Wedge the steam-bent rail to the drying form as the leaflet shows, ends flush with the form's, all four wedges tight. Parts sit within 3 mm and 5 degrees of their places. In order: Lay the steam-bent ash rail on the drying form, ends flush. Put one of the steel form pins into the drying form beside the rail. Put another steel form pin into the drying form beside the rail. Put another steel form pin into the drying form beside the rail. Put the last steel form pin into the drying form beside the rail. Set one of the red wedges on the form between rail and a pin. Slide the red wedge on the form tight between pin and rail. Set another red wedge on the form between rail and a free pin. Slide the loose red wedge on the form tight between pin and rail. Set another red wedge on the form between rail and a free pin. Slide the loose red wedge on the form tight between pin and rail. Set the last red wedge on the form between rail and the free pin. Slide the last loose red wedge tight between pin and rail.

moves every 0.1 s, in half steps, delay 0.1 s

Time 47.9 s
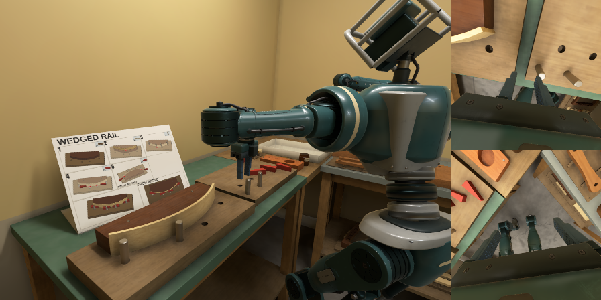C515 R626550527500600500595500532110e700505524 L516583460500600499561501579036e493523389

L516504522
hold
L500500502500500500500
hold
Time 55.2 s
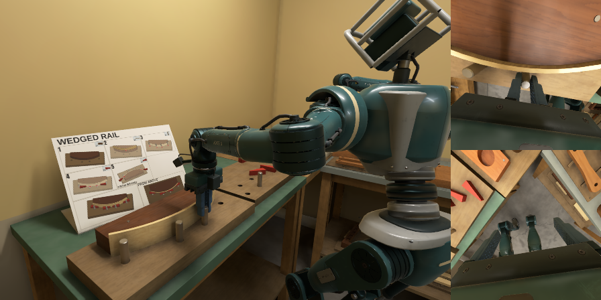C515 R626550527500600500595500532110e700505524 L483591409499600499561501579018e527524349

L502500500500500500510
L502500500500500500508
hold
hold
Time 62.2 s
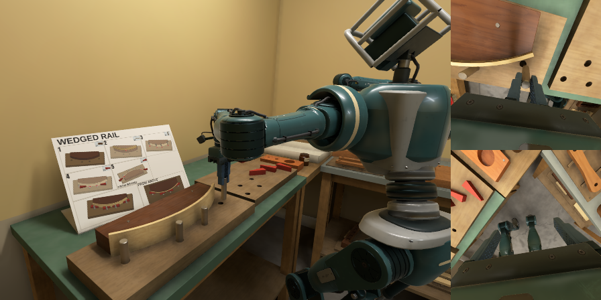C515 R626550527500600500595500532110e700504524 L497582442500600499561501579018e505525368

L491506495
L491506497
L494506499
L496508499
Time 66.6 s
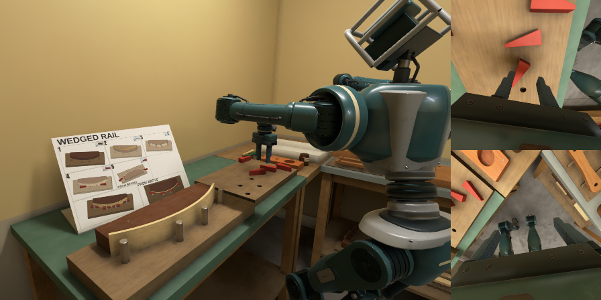C515 R626550527500600500595500532110e700504524 L543588519501600498559498419046e500521458

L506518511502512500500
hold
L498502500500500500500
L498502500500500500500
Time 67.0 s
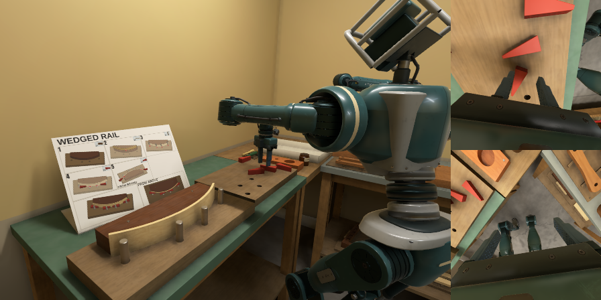C515 R626550527500600500595500532110e700504524 L544591521501600499552499414046e502523461

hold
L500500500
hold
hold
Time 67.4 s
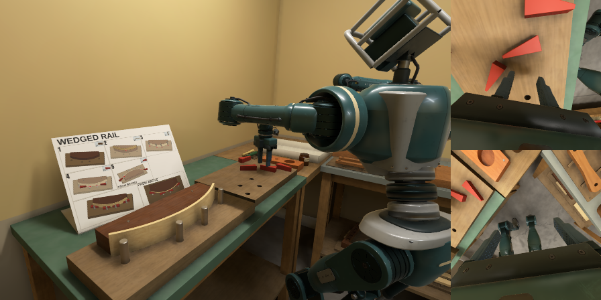C515 R626550527500600500595500532110e700504524 L544592521501600499551499414046e502523461

L488498516500508500500
L479500534502516500500
L473502545502522502500
L471500547502522502500
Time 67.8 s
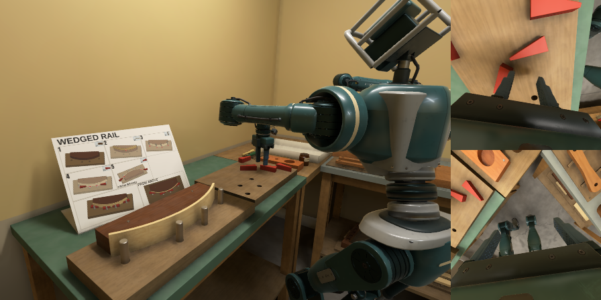C515 R626550527500600500595500532110e700504524 L541592526501600500545499411046e503524462

L478500538500516502500
L486500525500510500500
L494500511500506500500
L498500502
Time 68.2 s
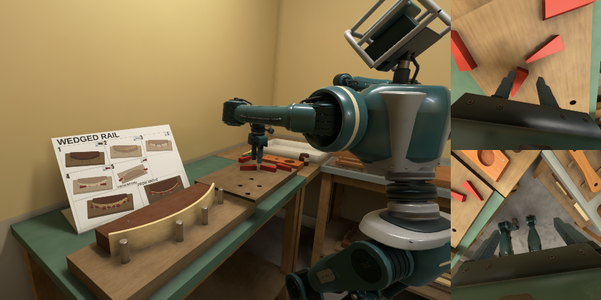C515 R626550527500600500595500532110e700504524 L537592533500600500535500406046e506524466

hold
hold
hold
L497514505
L493528509502502502500
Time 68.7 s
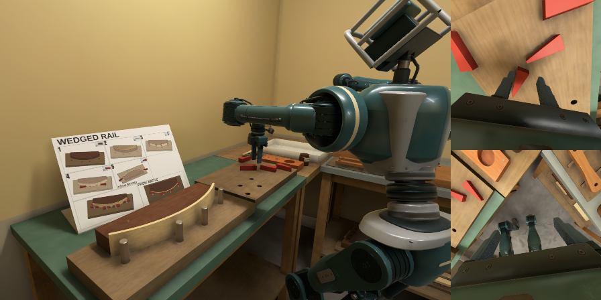C515 R626550527500600500595500532110e700504524 L537592533500600500534500406046e506525466

L495538507
L497538505500502500500e505510503
L498532502
L500520502
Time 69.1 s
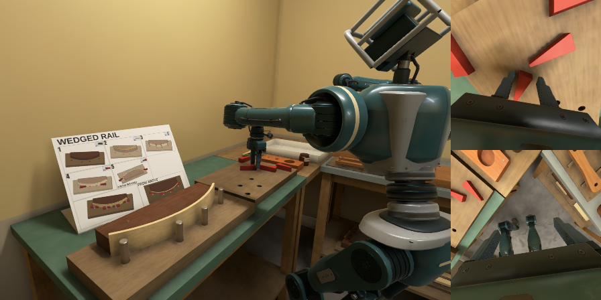C515 R626550527500600500595500532110e700504524 L536599534499600500533500406046e507527467

L500510500
L500504500
hold
hold
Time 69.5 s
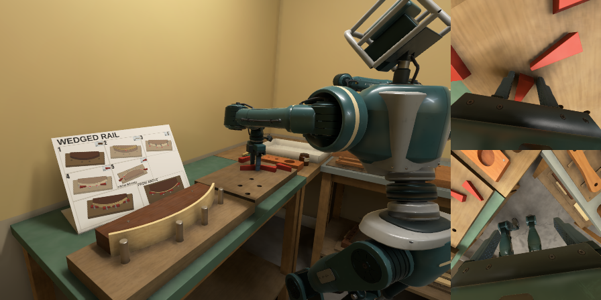C515 R626550527500600500595500532110e700504524 L536602534499600500533500405046e508529467

L500500500500500500460
L500500500500500500460
L500500500500500500460
L500500500500500500467
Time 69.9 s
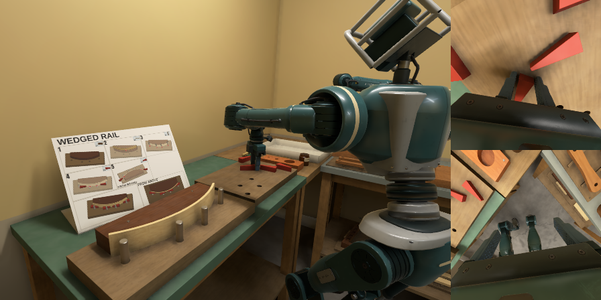C515 R626550527500600500595500532110e700504524 L536602534499600500533500405033e508529467

hold
hold
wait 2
L500474500
L500446498
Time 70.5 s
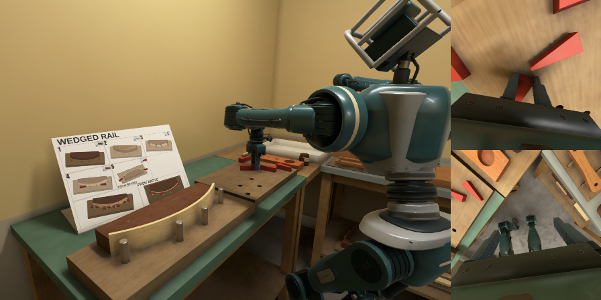C515 R626550527500600500595500532110e700504524 L536602534499600500533500405029e508529467

L499424494
L493416483500498500500
L483424454500494500500
L470446422498490500500e453470432
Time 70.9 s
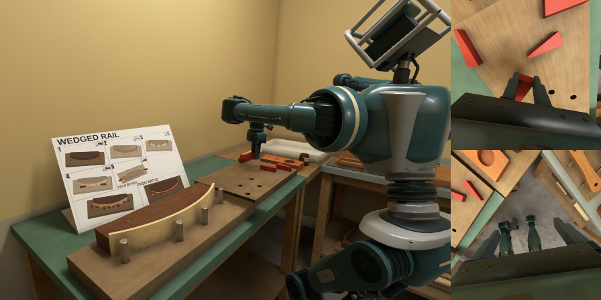C515 R626550527500600500595500532110e700504524 L535585532499600501534501406029e505522465

L460474399498486500500e445478407
L456494385498484500500
L455504380498484498500
L453502380498484498500
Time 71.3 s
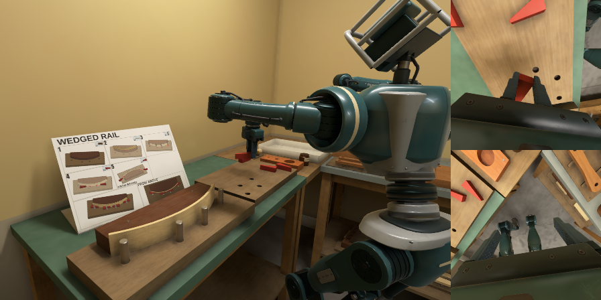C515 R626550527500600500595500532110e700505524 L526580509499600501543501410029e494518446

L453504380498484500500
L453504380498484500500
L455504380498484498500
L455504380498484500500
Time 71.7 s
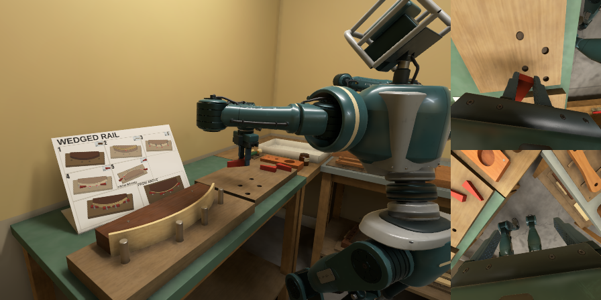C515 R626550527500600500595500532110e700504524 L517580484499600500554501416029e488520418

L453504380498484500500
L453504380500484500500
L453504382500484500500
L455502381498484500500e569516372
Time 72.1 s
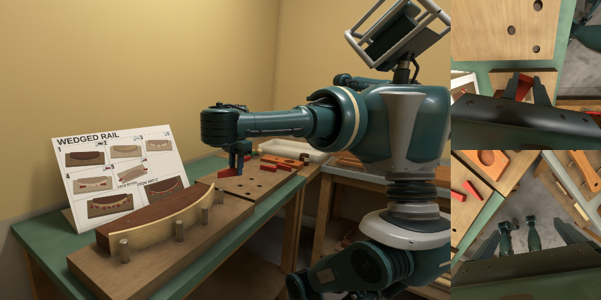C515 R626550527500600500595500532110e700504524 L507580458499600501564501423029e493523388

L456502383498484498500
L456504389500484500500
L463504405498486500500
L470500424498490500500e558504446
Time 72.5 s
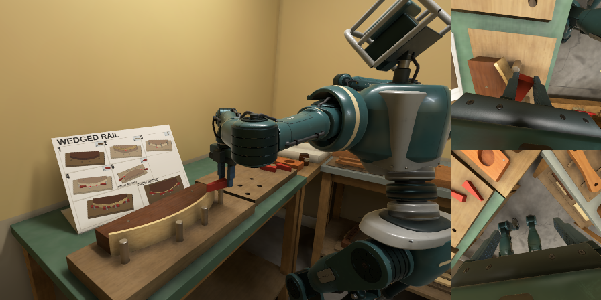C515 R626550527500600500595500532110e700504524 L498581433500600500572501431029e510526362

L478500449498494500500e539510468
L487500468500496500500e526508482
L496502484e513496490
L499500494e505498495
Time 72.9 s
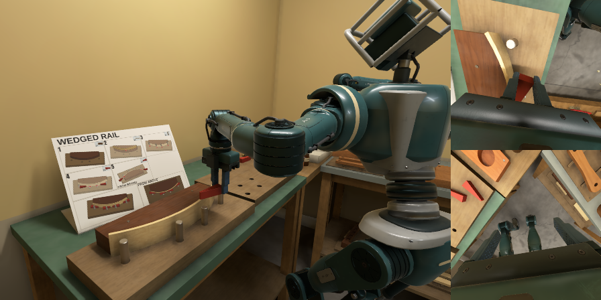C515 R626550527500600500595500532110e700504524 L494581423500600500575500434029e520527354

hold
hold
hold
L500524502
L500546502498502500500
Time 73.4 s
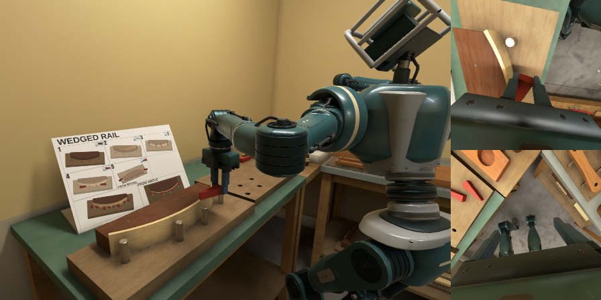C515 R626550527500600500595500532110e700504524 L494581423500600500575500434029e521527353

L498550502
L500544502e495504505
L500542502e496508503
L500538502
